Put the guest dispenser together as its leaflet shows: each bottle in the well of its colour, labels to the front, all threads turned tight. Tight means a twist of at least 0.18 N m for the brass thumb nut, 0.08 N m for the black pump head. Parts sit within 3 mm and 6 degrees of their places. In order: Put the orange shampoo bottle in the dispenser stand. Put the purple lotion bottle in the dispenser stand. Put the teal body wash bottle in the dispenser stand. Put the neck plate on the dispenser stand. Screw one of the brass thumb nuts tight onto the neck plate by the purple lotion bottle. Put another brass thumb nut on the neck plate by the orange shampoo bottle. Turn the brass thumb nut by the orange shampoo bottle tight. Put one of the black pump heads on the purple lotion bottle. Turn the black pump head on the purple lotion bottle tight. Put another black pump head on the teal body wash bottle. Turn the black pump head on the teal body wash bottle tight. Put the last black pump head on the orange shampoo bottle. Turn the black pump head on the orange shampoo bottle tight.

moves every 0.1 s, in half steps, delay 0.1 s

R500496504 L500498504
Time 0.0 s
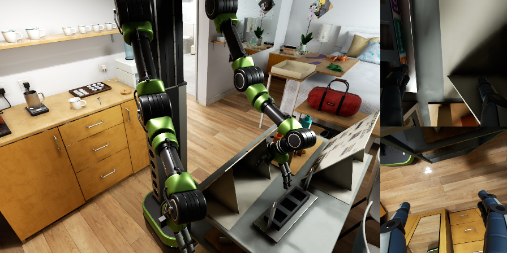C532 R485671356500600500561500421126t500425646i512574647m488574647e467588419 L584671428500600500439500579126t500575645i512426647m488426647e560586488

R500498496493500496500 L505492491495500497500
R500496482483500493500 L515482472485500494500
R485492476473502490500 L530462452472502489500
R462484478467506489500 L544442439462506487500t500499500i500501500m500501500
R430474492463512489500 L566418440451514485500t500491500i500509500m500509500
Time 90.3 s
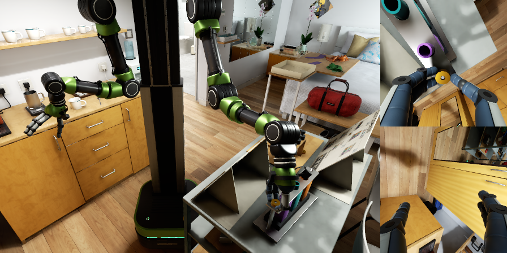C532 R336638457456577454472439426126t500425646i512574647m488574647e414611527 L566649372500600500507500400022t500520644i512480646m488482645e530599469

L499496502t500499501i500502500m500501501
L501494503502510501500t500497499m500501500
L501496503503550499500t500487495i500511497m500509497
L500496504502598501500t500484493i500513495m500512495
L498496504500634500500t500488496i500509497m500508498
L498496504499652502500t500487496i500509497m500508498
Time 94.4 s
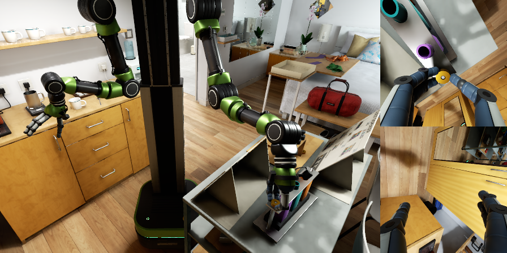C532 R336638457456577454472439426126t500425646i512574647m488574647e414611527 L566649373500600501493501400017t500519644i512484645m488484645e532597468

L499496502499652502500t500487495i500510497m500510497
L499496502498660504500t500485494i500512496m500511496
L497496501497662505500t500483493i500513495m500513495
L499496502497662505500t500484494m500512496
L496496503499654506500i500512496
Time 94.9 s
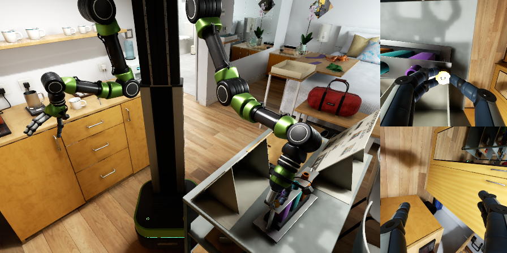C532 R336638457456577454472439426126t500425646i512574647m488574647e414611527 L566649373502600502411503454017t500518643i512484645m488485645e542584455

L496494503499614506500
L496494503500568504500
hold
Lt500486495m500511496
hold
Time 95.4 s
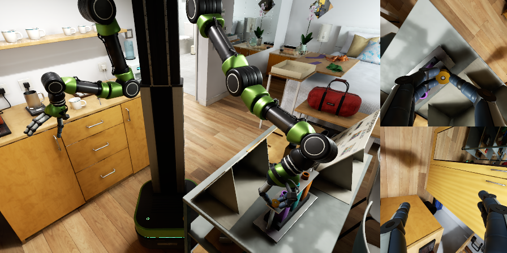C532 R336638457456577454472439426126t500425646i512574647m488574647e414611527 L566649373501600500401501512017t500518644i512484645m488485645e545573446

hold
Lt500490496i500508497m500508497
L497496501500492500500t500497499i500503499m500503499
L497498501500452500500t500501500i500499500m500499500
L498498499500404500500t500502500i500498500m500498500
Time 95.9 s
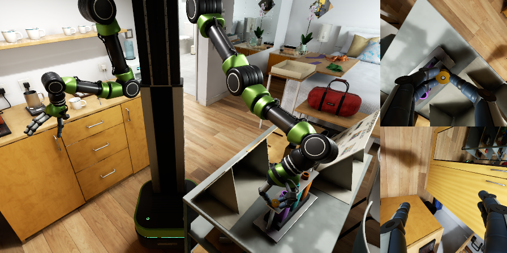C532 R336638457456577454472439426126t500425646i512574647m488574647e414611527 L566649373501600501401501511018t500519644i512484646m488484646e545574447

L497498501500366500500t500502500i500497500m500498500
L496498503500348500500i500498500
L495498504497342501500
L496496503497340501500
L496496503496338500500t500498500
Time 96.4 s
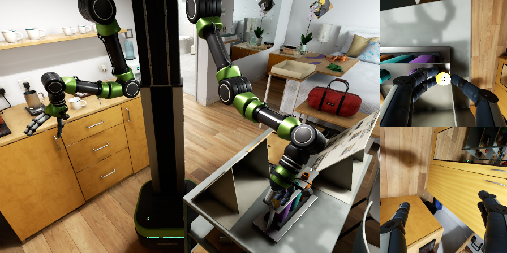C532 R336638457456577454472439426126t500425646i512574647m488574647e414611527 L566649373501600502431502428023t500522644i512481646m488481646e537592462

L497496501496346498500t500499502i500501501m500502501
L496496498495388497500t500498500i500502500m500502500
L498496499496444498500t500487495i500510497m500510497
L497498501498524499500t500478490i500517493m500517493
L499500502500588500500t500485493i500513495m500512495
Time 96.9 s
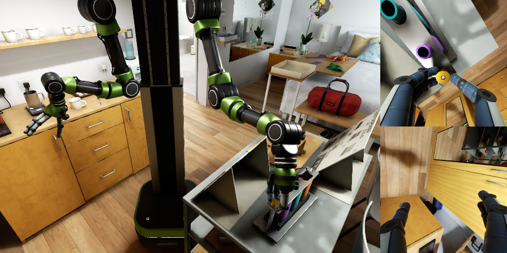C532 R336638457456577454472439426126t500425646i512574647m488574647e414611527 L566649373500600501502501400018t500518644i512483646m488484646e531598468

L498498504499632502500t500489496i500511496m500509497
L498496504498652504500i500511497
L499496502498660504500t500487496i500512496m500510497
L497496501498662504500t500485494i500513495m500511496
L497496501497662505500t500484494
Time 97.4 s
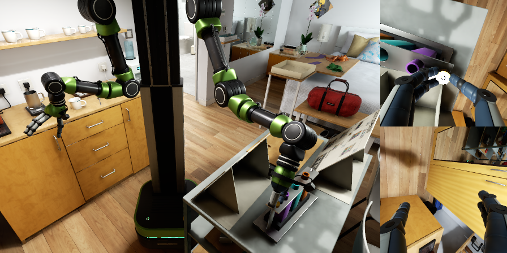C532 R336638457456577454472439426126t500425646i512574647m488574647e414611527 L566649373502600502424503436017t500518644i512484646m488485645e540588458

L496496503499646506500t500488496i500510497m500508497
L497496501499566506500t500496499i500503499m500503499
L497496501500472504500t500501500i500499500m500499500
L497498501499396502500t500502500i500498500m500498500
L497498501500358500500t500502500i500497500m500498500
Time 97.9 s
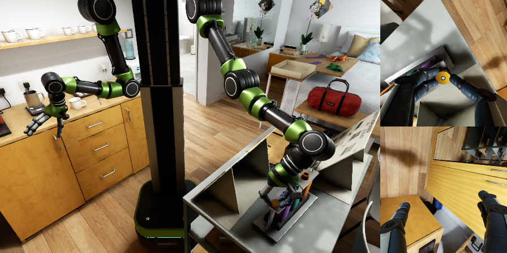C532 R336638457456577454472439426126t500425646i512574647m488574647e414611527 L566649373501600501402501481019t500520644i512483646m488484646e543582453

L496498503498344499500i500498500
L496496503497338501500
L496496503496338500500
L497496501496346500500t500499502i500502501m500501501
L496496498496388500500t500498500i500501500m500502500
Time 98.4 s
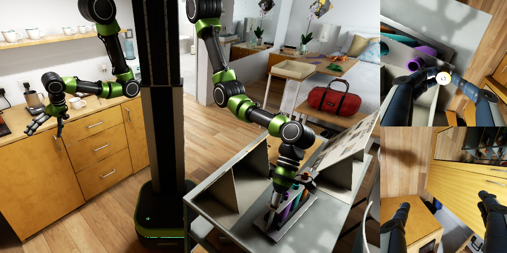C532 R336638457456577454472439426126t500425646i512574647m488574647e414611527 L566649373500600503468502405023t500522644i512481646m488482646e533597467

L498496499496444500500t500487496i500509497m500510497
L497498501498524499500t500478490i500516493m500517493
L497498501498588499500t500481491i500516493
L499496502500632500500t500483493i500515495m500513495
L499496502499652502500t500485494m500512496
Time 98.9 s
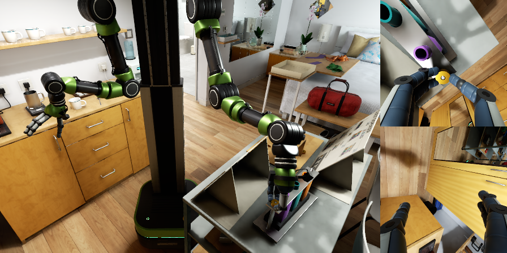C532 R336638457456577454472439426126t500425646i512574647m488574647e414611527 L566649373500600502477502403016t500518643i512484645m488485645e534596466

L499496502498660504500t500484494m500513496
L497496501497662505500t500485494i500514495m500512496
L497496501497662505500
L497496501499648506500t500489496i500510497m500509497
L497496501497566505500t500496499i500503499m500503499
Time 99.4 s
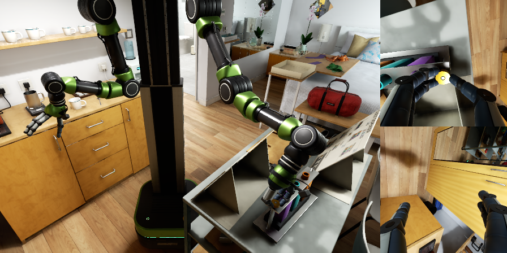C532 R336638457456577454472439426126t500425646i512574647m488574647e414611527 L566649373502600501404502474016t500518643i512484645m488485645e543580451

L497496501498472504500t500501500i500499500m500499500
L498496499499396502500t500502500i500498500m500498500
L497496501500358500500t500502500i500497500m500498500
L496496503499344502500
L495496504497340501500
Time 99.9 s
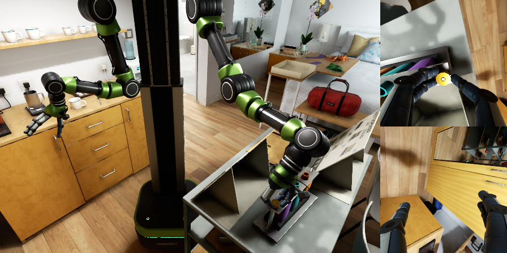C532 R336638457455577454472439426126t500425646i512574647m488574647e414611527 L566649372501600502417502445023t500522644i512482646m488482646e539589459

L495496502496338500500
L496496500496346498500
L496496498494388499500
L499496497494436499500t500499499
Li500499500m500499500
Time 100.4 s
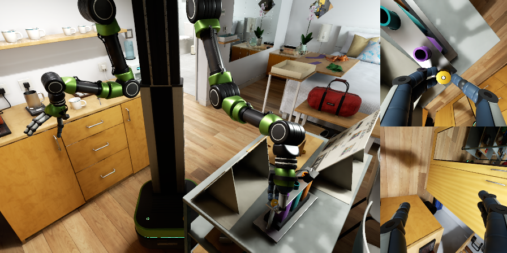C532 R336638457456577454472439426126t500425646i512574647m488574647e414611527 L566649373500600501499501400024t500522644i512480646m488482646e531598469

Lt500498500
hold
hold
L498498504t500500502i500502501m500502501
L500498504500510500500t500503502i500499501m500499501
L499498506501550498500t500493498i500506498m500507498
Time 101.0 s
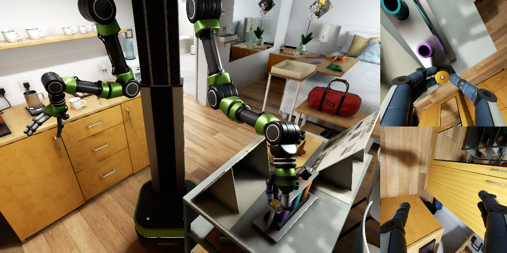C532 R336638457456577454472439426126t500425646i512574647m488574647e414611527 L566649372500600500506500400022t500520645i512480646m488481646e530599469

L500498504500596500500t500481492i500516495m500516494
L498498504500634500500t500478490i500518494m500518493
L499498502499652502500i500513495m500514495
L499496502498660504500t500482493i500511496m500511496
L498496504498662504500t500484494i500510497m500510497
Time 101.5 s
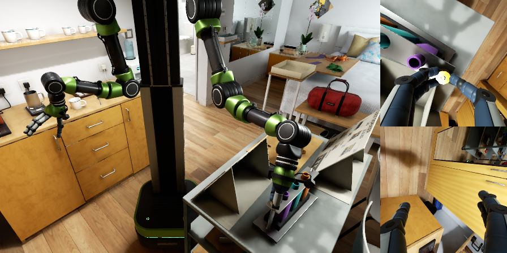C532 R336638457456577454472439426126t500425646i512574647m488574647e414611527 L566649373502600502439502421016t500518644i512484645m488485645e538592462

L498496504500662504500t500485495i500509497m500510497
L498496504500646504500t500489497i500507498m500507498
L497496501500564504500t500496499i500503499m500503499
L497496501500470504500t500501500i500499500m500499500
L497498501499396502500t500502500i500498500m500498500
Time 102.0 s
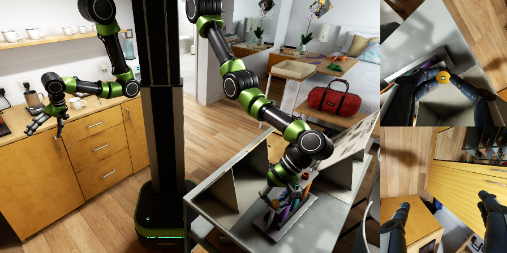C532 R336638457456577454472439426126t500425646i512574647m488574647e414611527 L566649373501600500400501493018t500519645i512483646m488484646e544579451

L499498502500358500500t500502500i500497500m500498500
L498498504500342500500t500501499
L496496503497338501500
L496496503496338500500
L497496501496346500500t500498501i500502501m500501501
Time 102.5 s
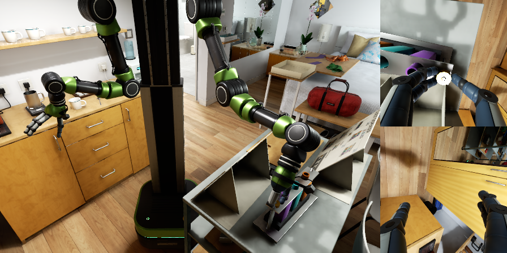C532 R336638457456577454472439426126t500425646i512574647m488574647e414611527 L566649373501600502449503414024t500522644i512481646m488482646e535595465

L496496498494388499500t500498500i500501500m500502499
L498496499496446500500t500487496i500509497m500510496
L497498501498524499500t500478490i500516493m500517492
L499498502500588500500t500482492i500514495m500515494
L499498502500632500500t500486495i500510497m500511497
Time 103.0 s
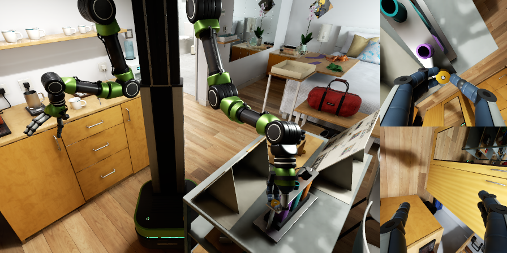C532 R336638457456577454472439426126t500425646i512574647m488574647e414611527 L566649373500600501493501400017t500519643i512484645m488485645e532597468

L498496504497652501500t500485495i500512497m500512497
L498496504496660503500t500483493i500513495m500514495
L499496502498662504500t500481492i500514494m500515494
L497496501500662504500t500482493i500513495m500513495
L496496503499648506500t500487495i500509497m500509497
